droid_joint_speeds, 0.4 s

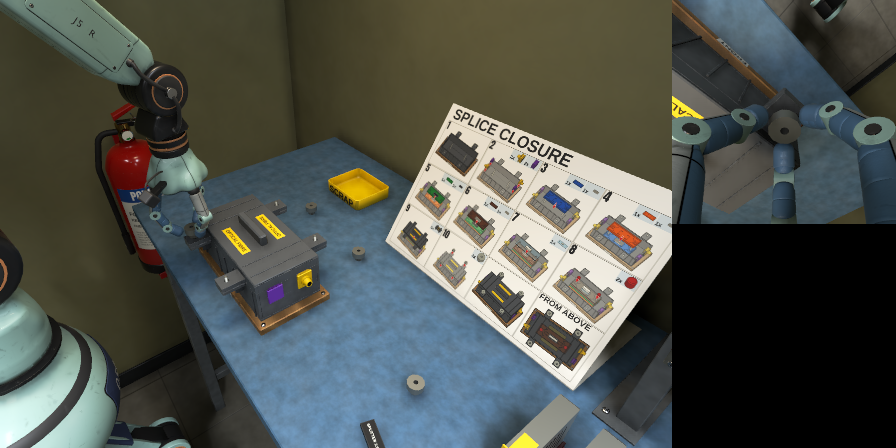R joints -13 -5 138 -3 39 -90, 268 65 116, 0 0 -100, -26 96 0, 29, tips 0 -22 147, 20 11 147, -20 11 147. Torso joints 259. Base. Camera 121 -600 581, 46 66 -60, 81 -59 -2

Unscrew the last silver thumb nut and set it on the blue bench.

[-0.01, 0.00, 0.00, -0.01, 0.00, 2.23, 0.79, 0.000, 0.000, 0.000, 0.000, 0.000, 0.000, 0.000, 0.000, 0.000, 0.000, 0.000, 0.000, 0.000]
